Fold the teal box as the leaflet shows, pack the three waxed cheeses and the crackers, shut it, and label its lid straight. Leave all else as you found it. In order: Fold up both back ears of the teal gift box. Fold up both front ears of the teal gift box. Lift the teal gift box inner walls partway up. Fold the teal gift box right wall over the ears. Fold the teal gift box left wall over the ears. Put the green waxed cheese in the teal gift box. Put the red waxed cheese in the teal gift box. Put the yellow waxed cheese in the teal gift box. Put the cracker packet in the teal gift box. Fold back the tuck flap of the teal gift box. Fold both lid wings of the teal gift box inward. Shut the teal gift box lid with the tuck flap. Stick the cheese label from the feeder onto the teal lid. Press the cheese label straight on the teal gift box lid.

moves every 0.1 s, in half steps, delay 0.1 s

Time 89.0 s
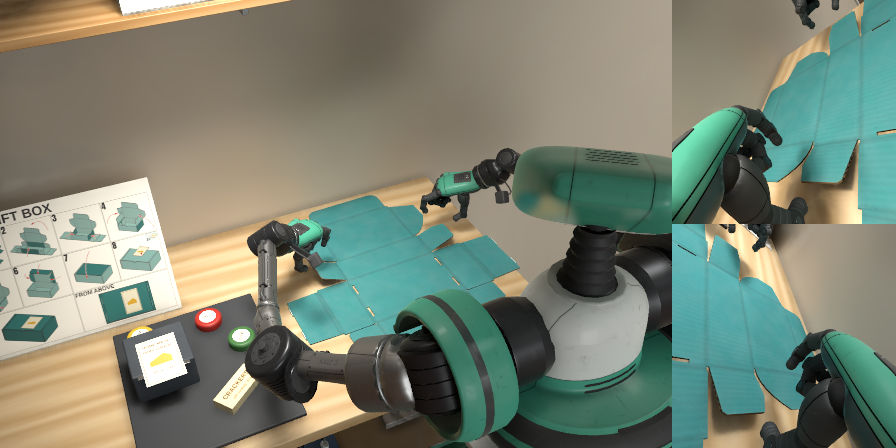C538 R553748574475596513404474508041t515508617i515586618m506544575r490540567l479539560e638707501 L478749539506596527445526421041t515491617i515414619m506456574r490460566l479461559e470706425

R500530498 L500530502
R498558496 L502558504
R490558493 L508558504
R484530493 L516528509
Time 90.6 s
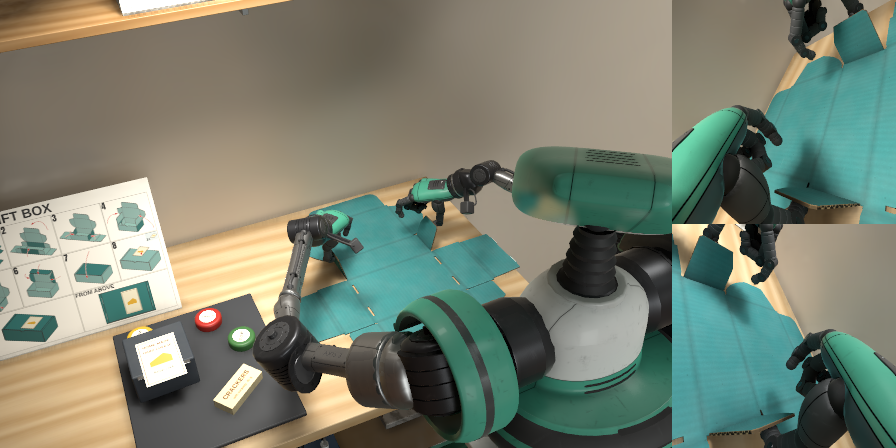C538 R537747568479596517407475526042t514508617i515586618m506544575r490540567l479539560e634708501 L493748548501596527459525412041t515492617i515414619m506456574r490460566l479461559e473705431

R457508484502516500500 L541508520500484500500
R459516484500514500500t501501500 L539514520500484500500
R463526486500514500500 L535526518500486500500
R469534488500514500500 L529534518502486500500
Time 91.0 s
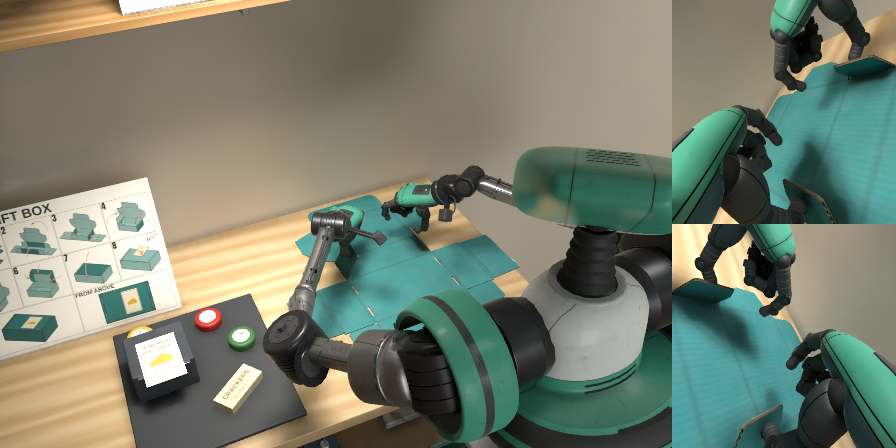C538 R528747564480596519410474536041t514508617i515586618m506544575r490540567l479539560e630709501 L501749552498596527469525408041t515492617i515414619m506456574r490460566l479461559e477706435

R476538493500512500500 L521538513502488500500
R484536495500510500500t501500500 L514536509500490500500
R494524498t501500500 L506524502500494500500
hold
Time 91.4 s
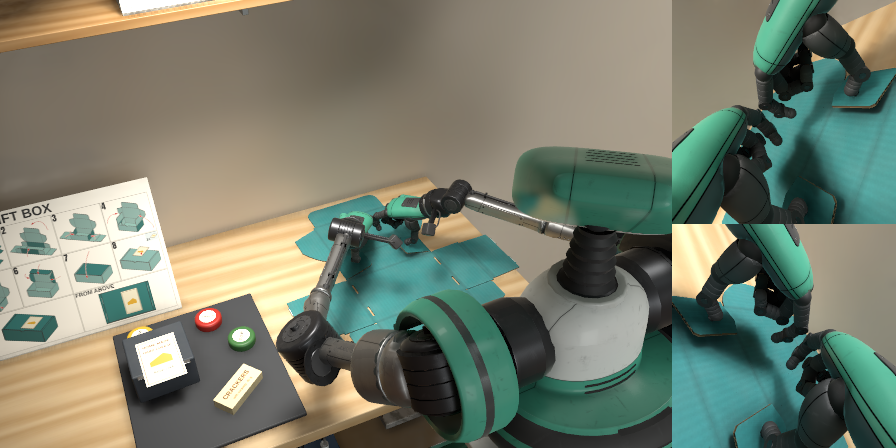C538 R523755563482596520414475544041t515509617i515586618m506544575r490540567l479539560e625712499 L506756555496596527476525406041t515492617i515414619m506456574r490460566l479461559e482710437

R500500500 Lt500501500
R500500500
R502494500 L498494498e492492500
R516460497500492500500t501499500e527482512 L493460486500508500500
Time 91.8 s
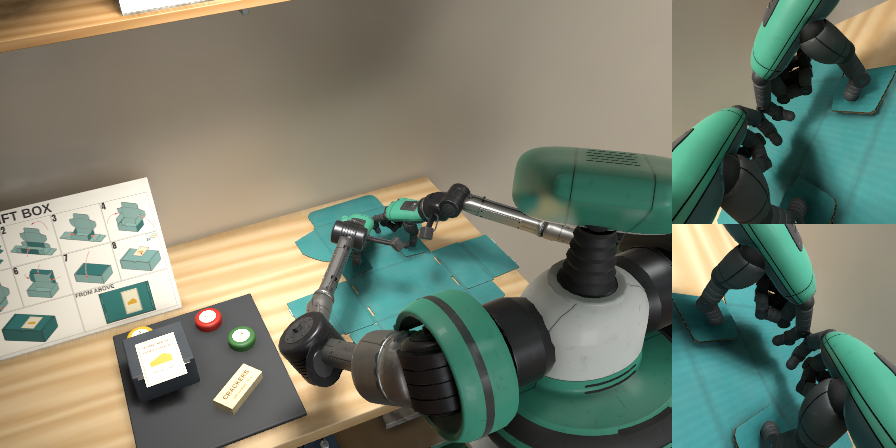C538 R523756562482596521414474544041t515509617i515586618m506544575r490540567l479539560e625713499 L506757555496596527477526406041t515491617i515414619m506456574r490460566l479461559e482710437

R533422492500484500500 L488424469500516500500
R551412483500478500500t500499500 L485414449500520500500
R562426471500476500500t499500500 L484426435500520500500
R576452458500478500500 L483452417498522500500
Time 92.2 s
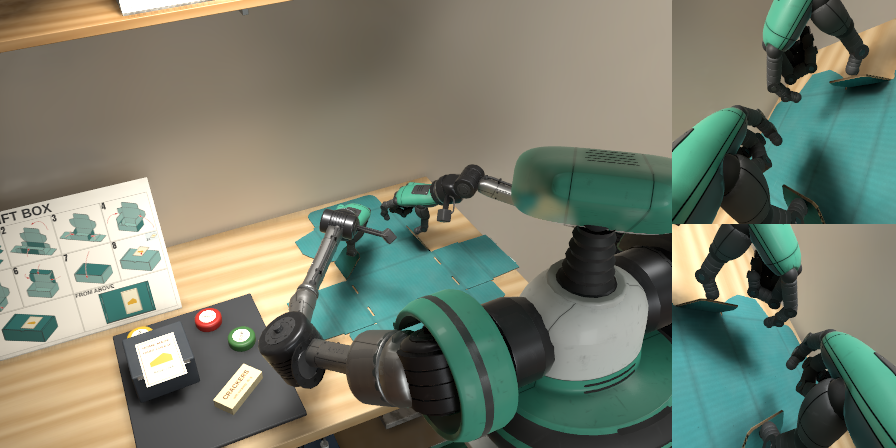C538 R530742560480596519410474534042t516508617i515586618m506544575r490540567l479539560e633708501 L504744548498596528468526409042t515492617i515414619m506456574r490460566l479461559e475706433

R585472449500478500500 L483474403498522500500
R590494439498480500500 L488496391498520500500
R588506435498480500500 L494506389500518500500
R584516429498482500500 L500516388498518500500
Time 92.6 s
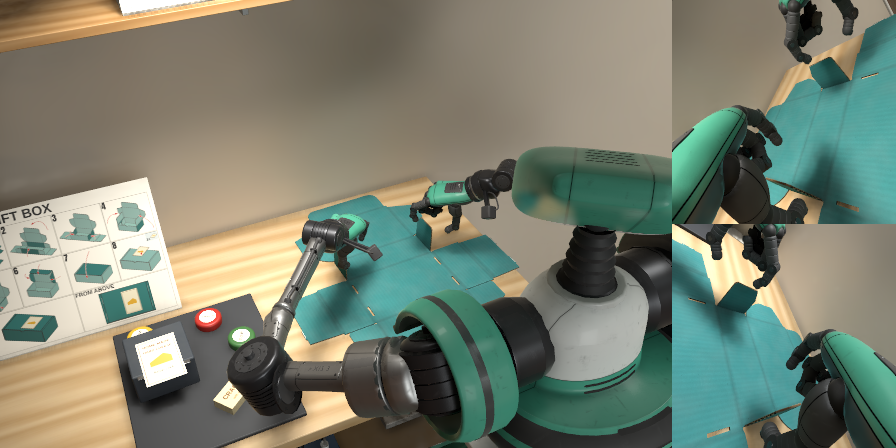C538 R547738550477596517406474521042t515508617i515586618m506544575r490540567l479539560e651706498 L501739529502596528456526414042t515492617i515414619m506456574r490460566l479461559e464703417

R582522425498484500500 L502522388498516498500
R580526424498486500500e591466451 L504528390498514498500
R578532424498488498500 L506532390498512500500
R576538426498492498500 L508538394498510500500
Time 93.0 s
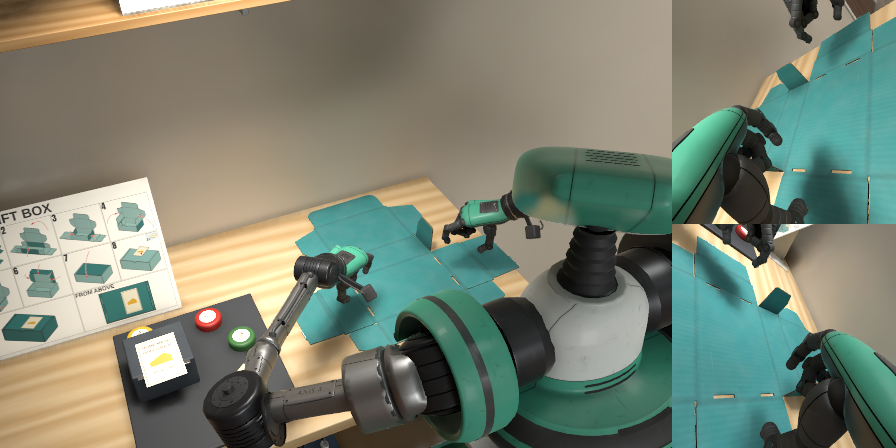C538 R564742535475596514404474511042t515508617i515586618m506544575r490540567l479539560e671702489 L501744507505596528448526419042t515492617i515414619m506456574r490460566l479461559e458699397

R568542430498494500500 L508540402
R545528454 L506528436
L503512474
hold
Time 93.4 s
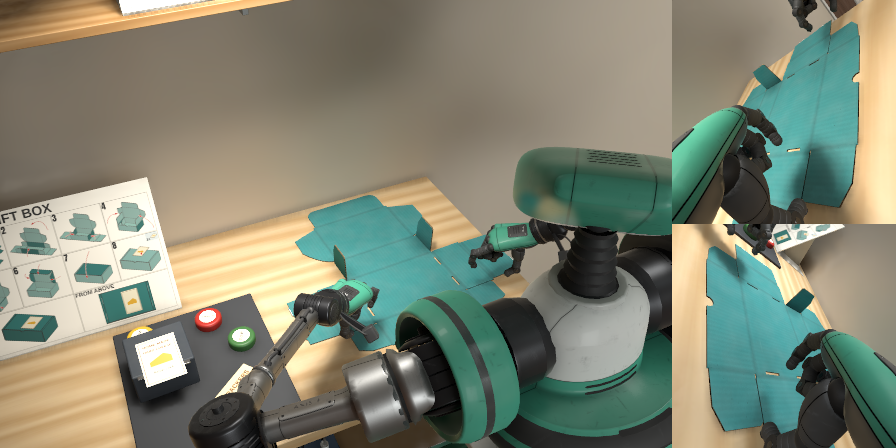C538 R575749524475596513404474509042t515508617i515586618m506544575r490540567l479539560e684693480 L503750490505596528445526421042t515492617i515414619m506456574r490460566l479461559e457692382

L500502504498502500500
hold
hold
L500498498
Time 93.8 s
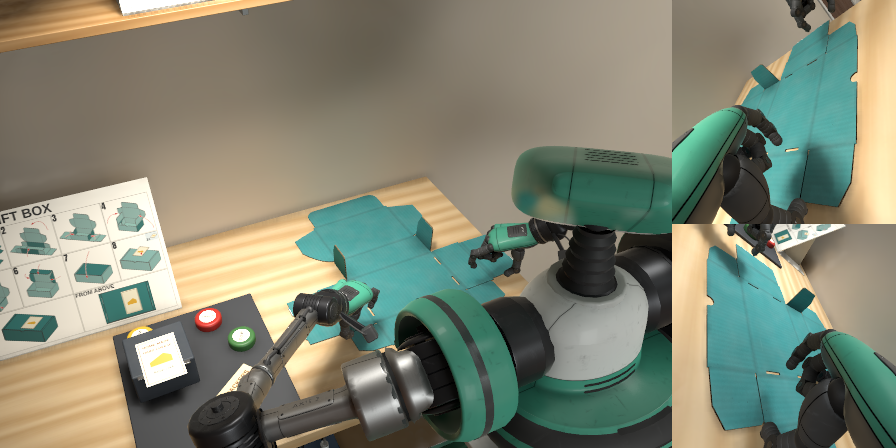C538 R575749524475596513404474508042t515508617i515586618m506544575r490540567l479539560e684693480 L503750491506596527444525421042t515492617i515414619m506456574r490460566l479461559e457692382

hold
R498518502 L498516504
R492546506 L497546510
R488558503 L501558510
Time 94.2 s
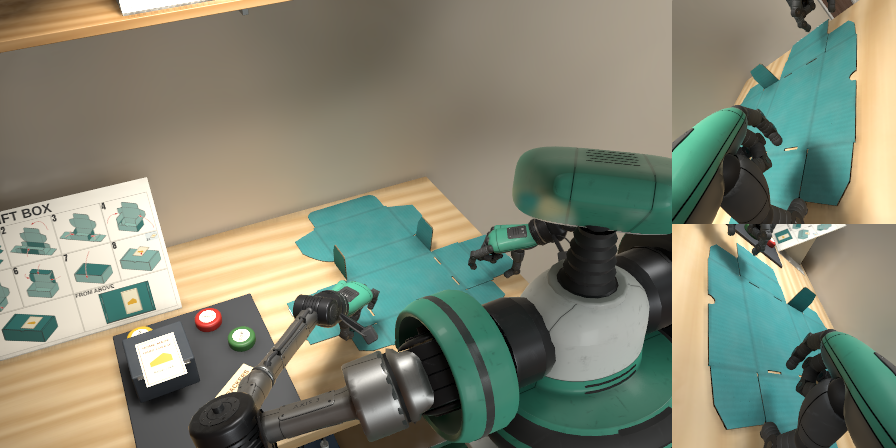C538 R575751524475596513404474508042t515508617i515586618m506544575r490540567l479539560e683694480 L503752491506596527444525421042t515492617i515414619m506456574r490460566l479461559e457692382

R488544499 L506544508
R488524495 L510522507
R486508493 L514508505
R488504493 L512508505t501500500e500504508
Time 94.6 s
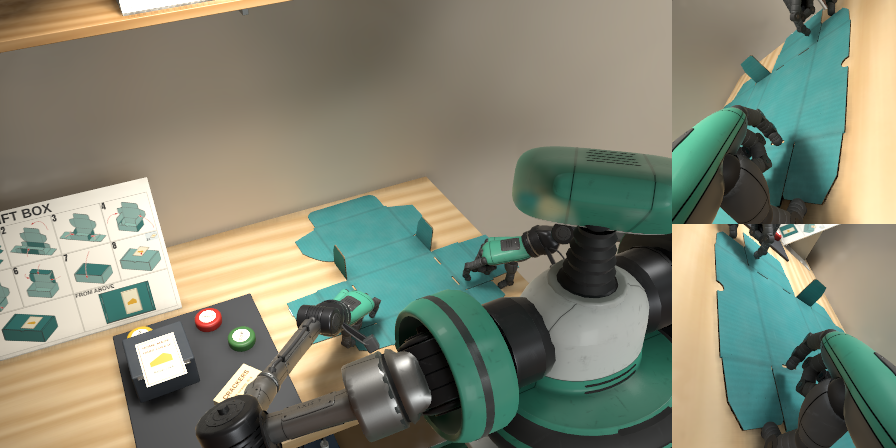C538 R572758524475596513404474508041t514509617i515586618m506544575r490540567l479539560e680699481 L504759493506596527444525421042t513492617i515414619m506456574r490460566l479461559e458697385

R492504498 L508506504
R494506500t503501500 Lt504499501
Rt504501500 Lt505498501
hold
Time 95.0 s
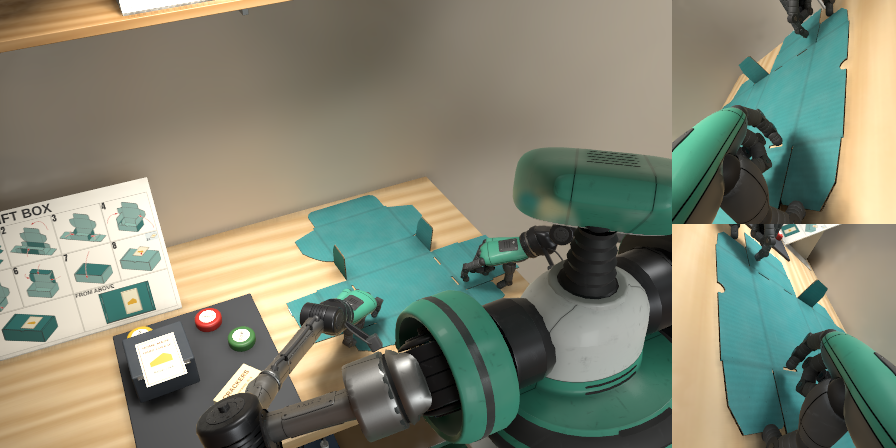C538 R571758524476596513404475508043t513507617i515586618m506544575r490540567l479539560e680700481 L505759493505596526444524421043t512493617i515414619m506456574r490460566l479461559e458697386

R492506496t504502500 L500508502t506498500
R486504493t505502500 L494508498t506498500
R480504491 L490506495
R477504489 L486506493t505499500
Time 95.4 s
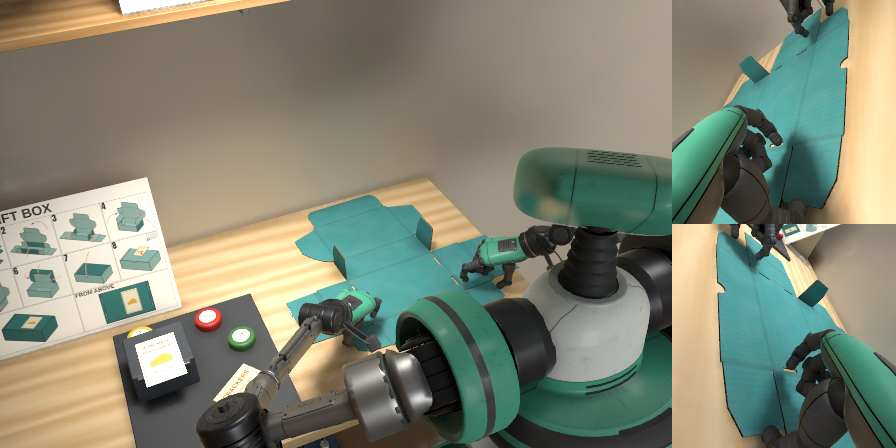C538 R571758524476596513403475508044t512506618i515586618m506544575r490540567l479539560e680700481 L504759493505596526444524421041t514491618i515414619m506456574r490460566l479461559e458697386

R475504487t507504499 L484504493
R475504487t507505499 L484504491
R479504489t508505499 L488504493t505499499
Rt508506499
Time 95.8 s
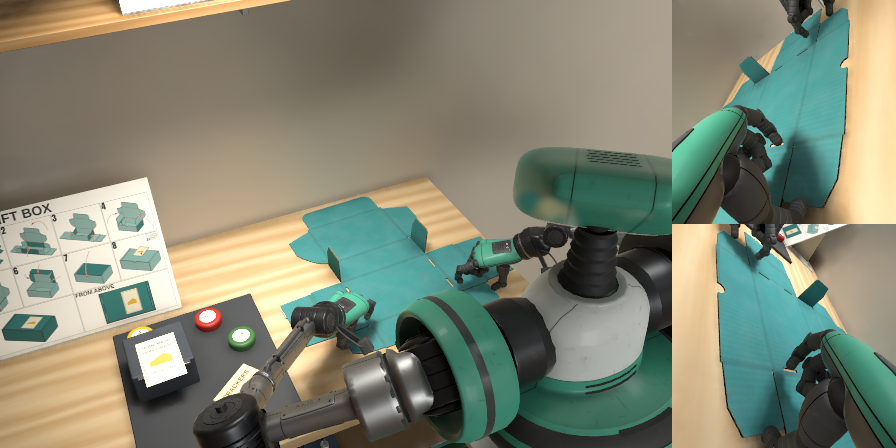C538 R567758522476596513403475508044t513506618i515586618m506544575r490540567l479539560e678702482 L500759491505596526444524421041t515492618i515414619m506456574r490460566l479461559e457695384

Rt508506499
hold
Rt508506498
R492496496t509506498 L504496502t504498500
R494482496 L508482502
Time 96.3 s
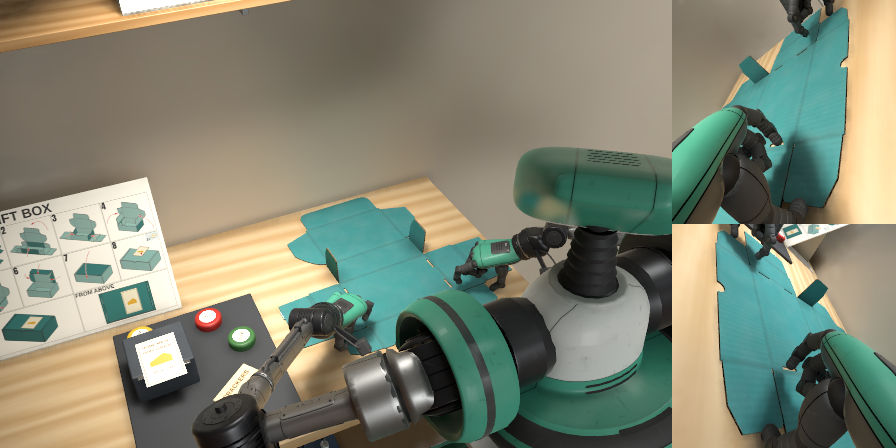C538 R567758522476596513403475508042t514507618i515586618m506544575r490540567l479539560e677703482 L499759491505596526444524421042t515492617i515414619m506456574r490460566l479461559e457694383

R492466496500504504500 L512468505502496496500
R488458493500506502500 L516460505502494496500
R480456491500510502500t505506498 L522458507502490498500t505494498
R474458491498514502500 L525458511500486498500
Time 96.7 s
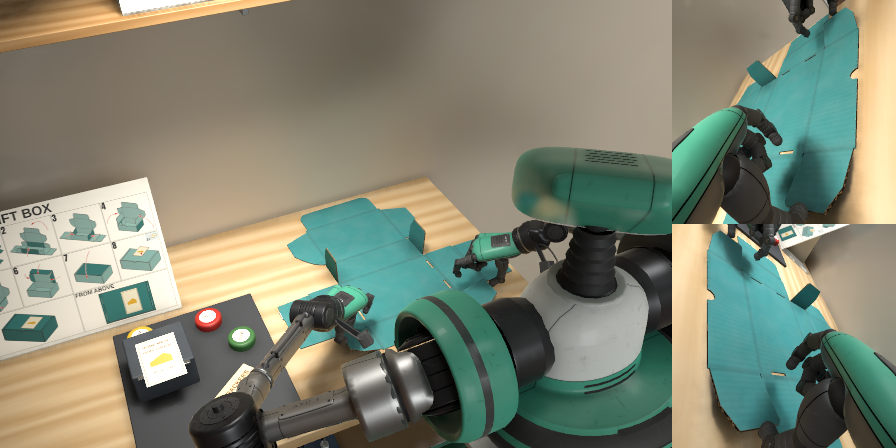C538 R566752522477596514404475510042t517508618i515586618m506544575r490540567l479539560e678701482 L500754491505596527446525420045t513495618i515414619m506456574r490460566l479461559e457693382

R467462488498516504500t504505498 L531460518500484498500t507493498
R459468486498516504500 L539466520500484496500t507492498
R453474483498516504500 L547474525502484496500t508492498
R451478485500516502500t500501499 L543480526502484498500t500499500
